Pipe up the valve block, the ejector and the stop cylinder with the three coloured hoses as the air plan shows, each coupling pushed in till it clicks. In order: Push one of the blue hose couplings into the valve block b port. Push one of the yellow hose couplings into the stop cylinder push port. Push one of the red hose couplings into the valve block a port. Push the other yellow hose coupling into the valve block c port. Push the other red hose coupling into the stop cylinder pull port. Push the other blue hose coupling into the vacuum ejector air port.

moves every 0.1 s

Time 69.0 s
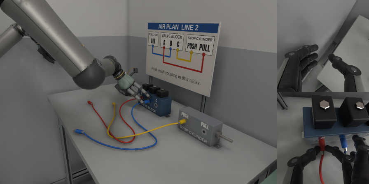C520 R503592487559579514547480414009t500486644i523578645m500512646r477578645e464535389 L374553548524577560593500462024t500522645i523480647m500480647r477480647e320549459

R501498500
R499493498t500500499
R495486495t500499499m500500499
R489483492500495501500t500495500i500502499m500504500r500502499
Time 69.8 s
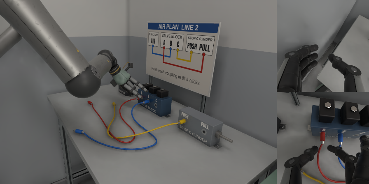C520 R496585483553581525564482425022t500479644i523594636m500519646r477593637e461539378 L374553548524577560592500462024t500522645i523480647m500480647r477480647e320549459

R484500492501481503500i500508494m500501501r500509493
R485500492501482503500i500505496r500507494
R485500492501482503500
R486499492501482503500i500501499r500502498
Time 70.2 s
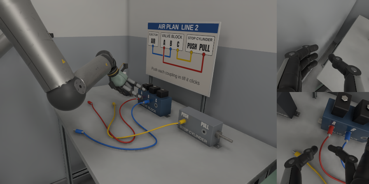C520 R489585481540583539583486445024t500478645i523602630m500520647r477600631e452544369 L374553548524577560593500462024t500522645i523480647m500480647r477480647e321549459

R485500492501481503500r500503497
R486501493500482503500e474510503
R487501494500482503500e479508509
R488500494501482503500e484505513
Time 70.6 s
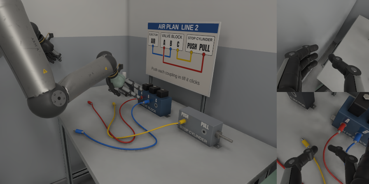C520 R483585478524584549595490470024t500478645i523602629m500520647r477600632e440549369 L374553548524577560593500462024t500522645i523480647m500480647r477480647e321549459

R487501495501482504500e491502514
R487501496500481504500
R489501498500481503500
R491501501500481504500e521494512
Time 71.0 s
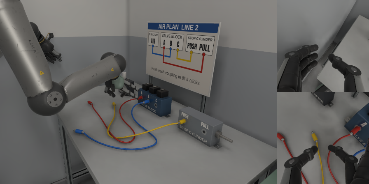C520 R477586477505584554600495498024t500478645i523602629m500520647r477600632e439549374 L374553548524577560592500462024t500522645i523480647m500480647r477480647e320549459

R494502504500482504500e533489508
R497502507500482504500e538485507
R499502508500483503500e536483509
R499501507500487502500e528486509
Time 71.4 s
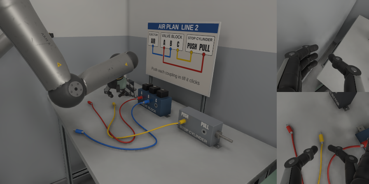C520 R475587480487584553597500524024t500478645i523602629m500520647r477600632e453543377 L374553548524577560593500462024t500522645i523480647m500480647r477480647e321549459

R499500504500491502500e518490507
R499499502e510494505
hold
hold
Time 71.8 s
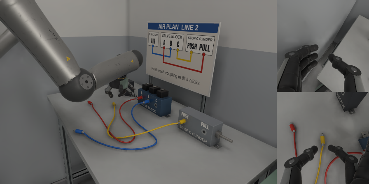C520 R475587481481583552595502532024t500478645i523602629m500520647r477600632e458541378 L374553548524577560593500462024t500522645i523480647m500480647r477480647e321549459

hold
R494498513e506496507
R488499525501501500500e512492512
R490511522e509493509
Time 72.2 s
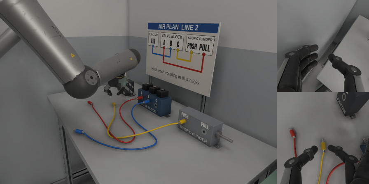C520 R472588488481583552595502531024t500478645i523602629m500520647r477600632e460539381 L374553548524577560593500462024t500522645i523480647m500480647r477480647e321549459

R493524513e500499504
R497528502
R500525495
R502519491
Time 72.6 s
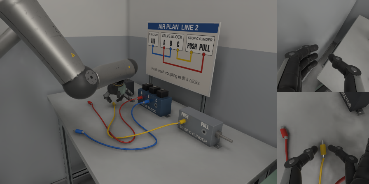C520 R472599489481583552595502531024t500478645i523602629m500520647r477600631e460539381 L374553548524577560593500462024t500522645i523480647m500480647r477480647e321549459

R502514490r500504496
R502508492r500504496
Rr500505495
hold
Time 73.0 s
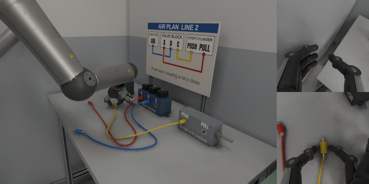C520 R473602487482583552595501531024t500478645i523602629m500520647r477601630e459540379 L374553548524577560593500462024t500522645i523480647m500480647r477480647e321549459

Rr500505495
hold
Rt500501500m500497499r500502498
R501500499t500504500m500494499r500500499
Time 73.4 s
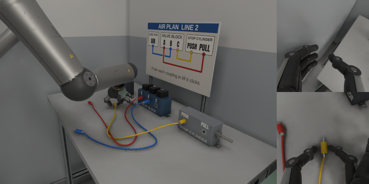C520 R473602487482583552595501531023t500479645i523602629m500519647r477602629e459540378 L374553548524577560593500462024t500522645i523480647m500480647r477480647e321549459

R502501498m500494500
Rt500504500r500501499
Rt500504500m500496500
Rt500504500m500495500
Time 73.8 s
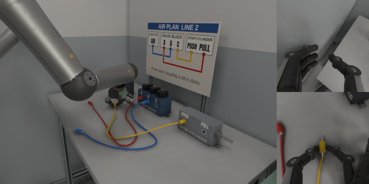C520 R473602486482583552595501531013t500483645i523602629m500514647r477600632e459540378 L374553548524577560593500462024t500522645i523480647m500480647r477480647e321549459

Rt500504500m500497500
Rt500506498i500499501m500489496r500502498
R499499499t500519491i500495504m500470483r500499500
R499497501t500530483i500494505m500456469r500496503
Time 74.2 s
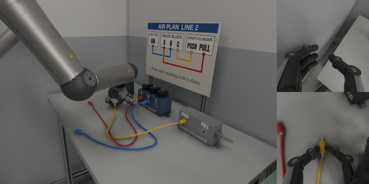C520 R473602486482583552595501531009t500485644i523600632m500512646r477598633e459540378 L374553548524577560593500462024t500522645i523480647m500480647r477480647e321549459

R497494504t500532481i500494505m500454465r500494505
R494489507i500494505m500455466r500495504
R491485508i500494505r500496502
R491481504i500493505r500497502
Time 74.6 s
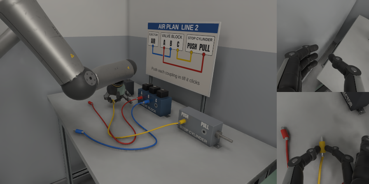C520 R470598489482583552595501531007t500486644i523593637m500511646r477590639e459540380 L374553548524577560593500462024t500522645i523480647m500480647r477480647e321549459

R491477498i500494504
R492468492500502500500i500497502r500495503
R493459487500505500500i500497502r500496503e509495490
R501463482500510499500e514492482
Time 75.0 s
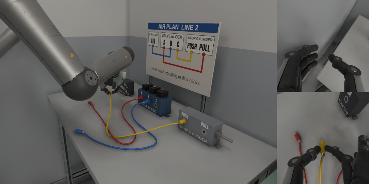C520 R468583486485583554597501525007t500486644i523588641m500511646r477587641e461539377 L374553548524577560592500462024t500522645i523480647m500480647r477480647e321549459

R510472479500516499500e510495478
R516481480500518500500r500502499
R519484481500519500500
R520487482500519499500
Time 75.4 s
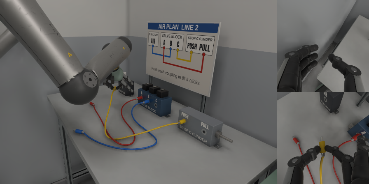C520 R476575477501583556600500498007t500486644i523587641m500511646r477587641e463538368 L374553548524577560593500462024t500522645i523480647m500480647r477480647e321549459

R520489482500519498500
R519493482500519498500e492504489
R519495482500519499500e488506491
R519499482500519499500
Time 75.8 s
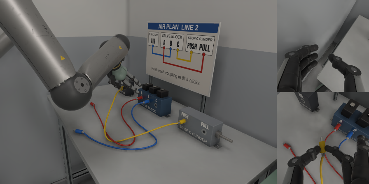C520 R485573470518583553595498470007t500486644i523587642m500511646r477588641e460539362 L374553548524577560592500462024t500522645i523480647m500480647r477480647e321549459

R520502482500520498500e483508491
R520506482500520498500e473514493
R519508483500519499500e470514492
R519512483500519499500e478507486
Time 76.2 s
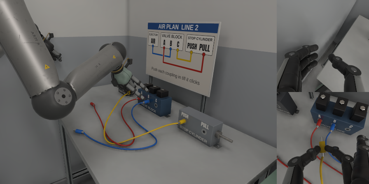C520 R494576462534582545583497444007t500486644i523587642m500511646r477588641e450544358 L374553548524577560592500462024t500522645i523480647m500480647r477480647e321549459

R519514483500520498500e490501479
R520516482500519498500e502495477
R520517483500518498500e515489480
R522519488500517498500e523486488
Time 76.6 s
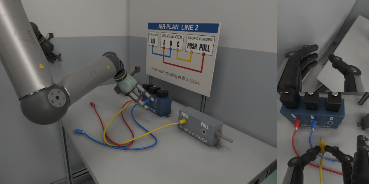C520 R503584454547582533564495423007t500486644i523587642m500511646r477588641e449543350 L374553548524577560593500462024t500522645i523480647m500480647r477480647e321549459

R524521493500515498500e519491499
R523519501501509499500
R517514507
R509507506500500499500
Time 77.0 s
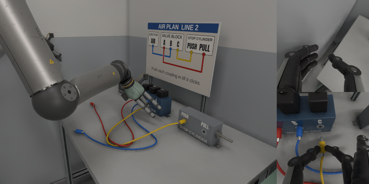C520 R512591455551581528555495416007t500486644i523587642m500511646r477588641e454541352 L374553548524577560593500462024t500522645i523480647m500480647r477480647e321549459

hold
hold
hold
R499499500
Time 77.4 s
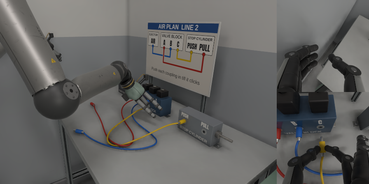C520 R512591455551581528555494417007t500486644i523587642m500511646r477588641e455541353 L374553548524576560593500462024t500522645i523480647m500480647r477480647e321549459

hold
R502500503500501500500
R508501508501503500500
R511501510501503500500
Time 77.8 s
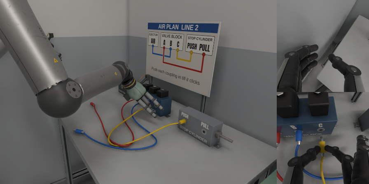C520 R515592458552581528553495415007t500486644i523587642m500511646r477588641e455541355 L374553548524577560593500462024t500522645i523480647m500480647r477480647e321549459

R509500508
R506499505
R505498503
R505498503
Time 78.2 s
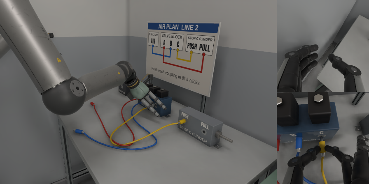C520 R518592460552581527552495415007t500486644i523587642m500511646r477588641e456541359 L374553548524577560593500462024t500522645i523480647m500480647r477480647e321549459

R505499503
R505499503
R505498504
R506498504
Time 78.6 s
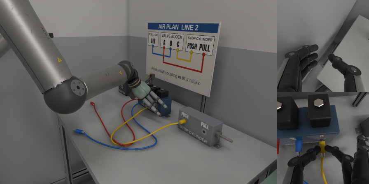C520 R520592461552581527552495415007t500486644i523587642m500511646r477588641e457541361 L374553548524576560592500462024t500522645i523480647m500480647r477480647e321549459

R506499504
R506499504
R506499504
R507498505
